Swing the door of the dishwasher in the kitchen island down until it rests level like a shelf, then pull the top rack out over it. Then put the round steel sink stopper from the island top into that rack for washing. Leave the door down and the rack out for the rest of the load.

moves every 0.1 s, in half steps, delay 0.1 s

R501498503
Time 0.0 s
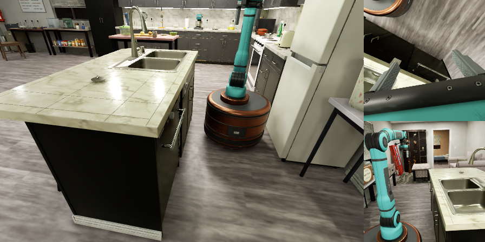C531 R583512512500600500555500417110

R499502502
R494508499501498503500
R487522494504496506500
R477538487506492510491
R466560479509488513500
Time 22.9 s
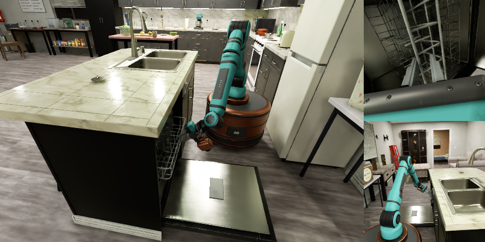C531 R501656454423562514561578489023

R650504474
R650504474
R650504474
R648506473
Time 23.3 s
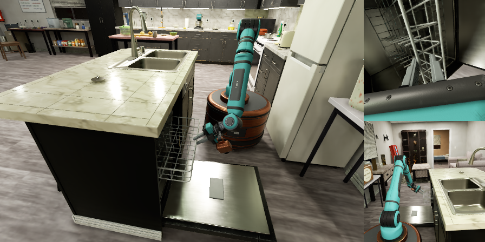C531 R524656450423562514561578489023

R641506474
R627506476
R607506480
R580506485
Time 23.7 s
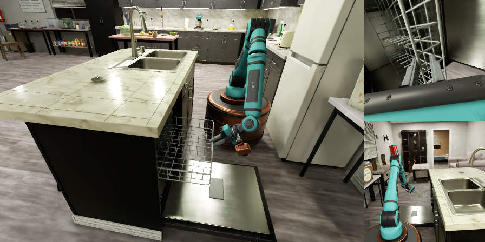C531 R546656446423562514561578490023

R556506489
R530506492
R515506496
hold
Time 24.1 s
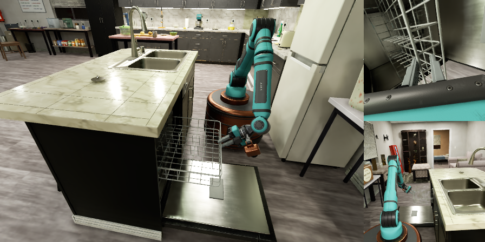C531 R556656444423562514561578490023

hold
hold
R498506499499500502519
hold
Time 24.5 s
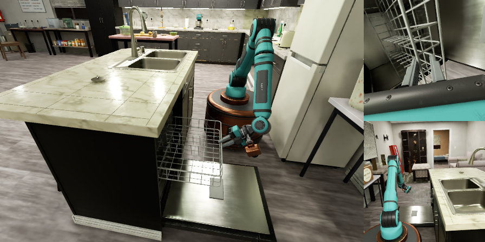C531 R556656444423562514561578489026

hold
R499494502499500502500
R501494503
R504492502
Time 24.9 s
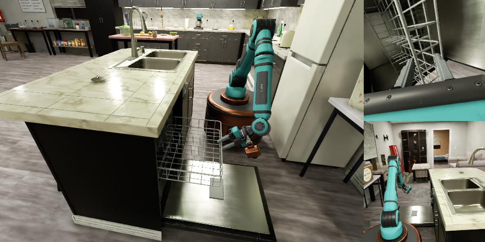C531 R556657444422561514561579489042

R508488502
R513476500
R515464501497502501500
R511444501496504500500
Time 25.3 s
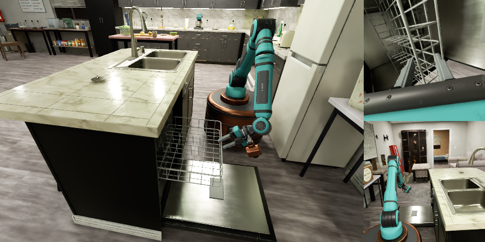C531 R557656444422561514560579489042

R500428504492508498500
R483410507489510499500
R467396513486514498500
R447388519483516499500
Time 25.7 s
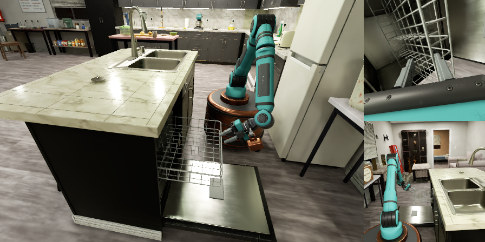C531 R557647444423562514560578485042

R432380523481520498500
R424378525479520499500
R422376525479520499503
R420376524479520499500
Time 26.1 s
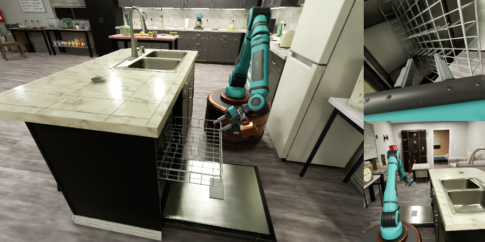C531 R546627447425565515559575470042

R419374526479520499500
R419376526479520499500
R419376526479520499500
R420376524479520499500
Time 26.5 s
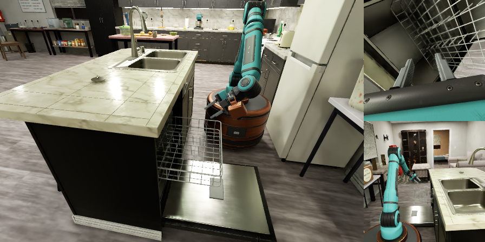C531 R534608451428568516556570455045

R420378524479520499500
R420374524479520499500
R419376526479520499500
R416380526480520499500
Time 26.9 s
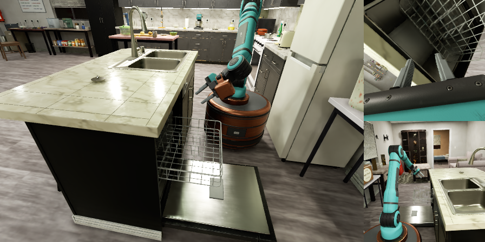C531 R521589454431570515551563441045

R412390527480520499500
R405404528479520499500
R395418530479520499500
R385438531479520499500
